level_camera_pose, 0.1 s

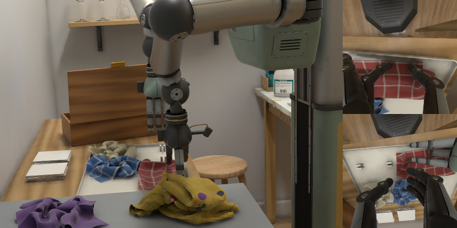R -56 379 1572, -1 100 -2, 5 -2 -100, 30, tips 0 -24 145, 23 23 147, 0 23 147, -23 22 146. L 0 487 1425, 1 100 2, 4 2 -100, 34, tips 0 27 145, 23 -102 130, 0 -25 147, -23 -102 130. Base. Camera 511, -1 22 98, 100 5 0
R486595643499600498505498400030t500500500i500500500m500500500r500500500 L500622606501600502504502400034t500500500i500500500m500500500r500500500 B500500500

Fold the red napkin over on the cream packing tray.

Li500498499r500498499
